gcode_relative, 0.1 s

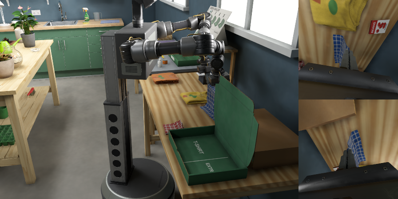R 554 -60 996, 16 12 -98, -92 -33 -19, 2. L 484 130 995, 22 -6 -97, 92 33 19, 2. Base. Camera 459 -1657 1658, -19 89 -41, 98 20 -2

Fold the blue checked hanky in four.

T1 G91 G1 X7.3 Y2.4 Z-6.6 A0.0 B0.0 C0.0 S0.0
T2 G91 G1 X7.1 Y2.2 Z-6.3 A0.3 B-0.6 C-0.1 S0.0
